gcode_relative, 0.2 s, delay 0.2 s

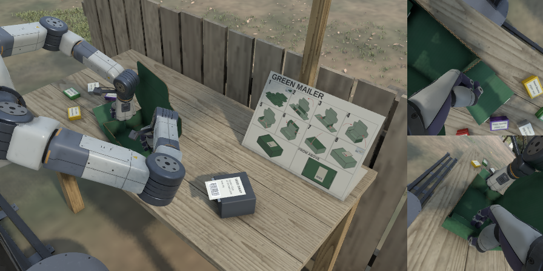R 476 -57 59, 0 -3 -100, 6 100 -3, 25, tips 15 28 123, 24 67 124, 6 69 124, -10 40 60, -21 40 55. L 488 234 67, 12 84 -52, 20 49 85, 0, tips 35 -65 102, 20 -41 63, 6 -40 63, -10 -38 58, -22 -38 54. Base. Camera 28 -958 956, 46 61 -64, 80 -61 -1

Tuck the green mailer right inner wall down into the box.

T1 G91 G1 X-0.3 Y-2.1 Z-0.4 A1.9 B-0.1 C-0.3 S6.0
T1 M100 (thumb) 0.4 5.7 -1.4
T1 M100 (index) -0.5 -2.5 -0.9
T1 M100 (middle) 0.0 -2.0 -0.5
T1 M100 (ring) 0.1 1.1 1.3
T1 M100 (little) -0.9 0.1 0.6
T2 M100 (index) 0.0 -1.0 0.7
